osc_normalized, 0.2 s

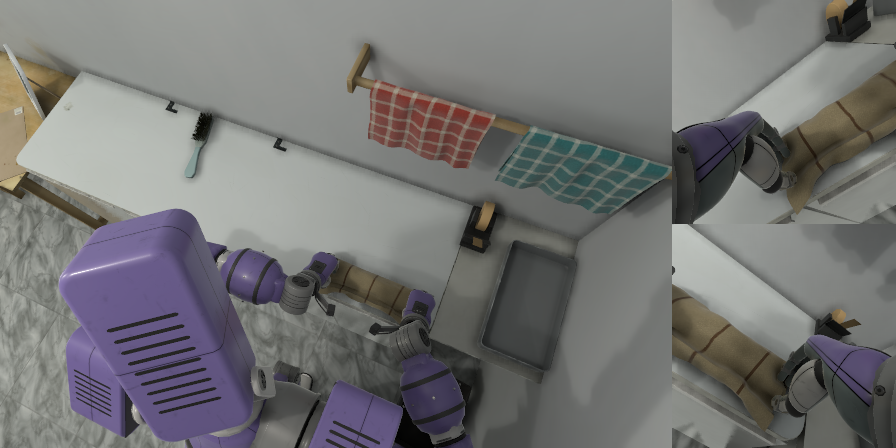R 365 -212 820, 0 0 -100, 100 -1 0, 23, tips 15 28 124, 21 66 126, 4 66 126, -12 66 121. L 368 28 820, 1 1 -100, -100 1 -1, 23, tips 15 -28 125, 21 -66 125, 4 -66 125, -13 -66 122. Base. Camera 144 -190 1965, 30 21 -93, 39 -92 -8

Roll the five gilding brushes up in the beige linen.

[-0.003, 0.012, -0.012, 0.000, 0.000, 0.000, 0.53, 0.000, 0.000, 0.000, 0.000, 0.000, 0.000, 0.000, 0.000, 0.000, 0.000, 0.000, 0.000, 0.000, 0.000, -0.012, 0.000, 0.000, 0.000, 0.53, 0.000, 0.000, 0.000, 0.000, 0.000, 0.000, 0.000, 0.000, 0.000, 0.000, 0.000, 0.000, 0.000, 0.000, 0.000]
